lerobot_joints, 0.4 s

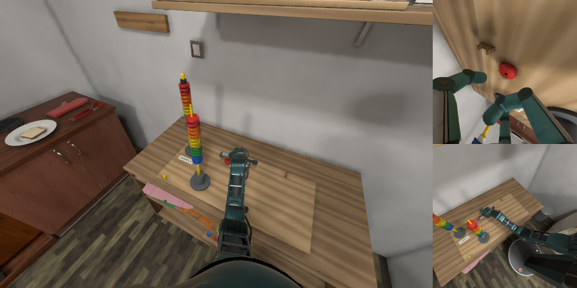R joints -14 28 72 -10 -37 -129, 679 192 71, 41 47 -79, -89 38 -24, 64, tips 0 -44 144, -19 -11 99, -49 28 152. Torso joints 654. Base. Head 23 45. Camera 105 33 772, 65 28 -70, 40 -92 0
{"j1.pos": -14.1, "j2.pos": 28.1, "j3.pos": 71.9, "j4.pos": -10.1, "j5.pos": -37.3, "j6.pos": -129.1, "grip.pos": 43, "thumb_x.pos": 0.0, "thumb_y.pos": -43.6, "thumb_z.pos": 144.2, "index_x.pos": -18.6, "index_y.pos": -10.8, "index_z.pos": 99.2, "middle_x.pos": -48.6, "middle_y.pos": 28.0, "middle_z.pos": 152.4, "t1.pos": 654.4, "forward.pos": 0.0, "left.pos": 0.0, "turn_left.pos": 0.0, "pan.pos": 23.4, "tilt.pos": 44.7}

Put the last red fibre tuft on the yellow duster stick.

{"j1.pos": -14.8, "j2.pos": 29.4, "j3.pos": 63.9, "j4.pos": -16.4, "j5.pos": -30.6, "j6.pos": -121.7, "grip.pos": 44, "thumb_x.pos": 0.0, "thumb_y.pos": -43.7, "thumb_z.pos": 144.2, "index_x.pos": -18.3, "index_y.pos": -11.1, "index_z.pos": 99.2, "middle_x.pos": -48.8, "middle_y.pos": 28.1, "middle_z.pos": 152.3, "t1.pos": 654.4, "forward.pos": 0.0, "left.pos": 0.0, "turn_left.pos": 0.0, "pan.pos": 23.4, "tilt.pos": 44.7}
